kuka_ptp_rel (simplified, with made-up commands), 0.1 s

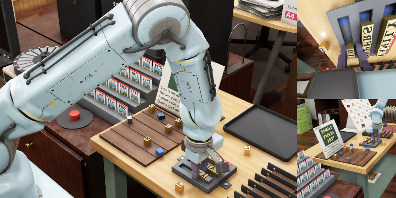R joints 40 49 22 114 -50 29 -82, 486 -189 23, 1 0 -100, 100 -1 1, 22. Torso joints 503. Base. Camera -194 -706 769, 60 61 -53, 71 -70 -1

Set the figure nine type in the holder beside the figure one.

PTP_REL {A1 0.18, A2 -0.33, A3 0.11, A4 0.31, A5 0.06, A6 0.03, A7 -0.09}
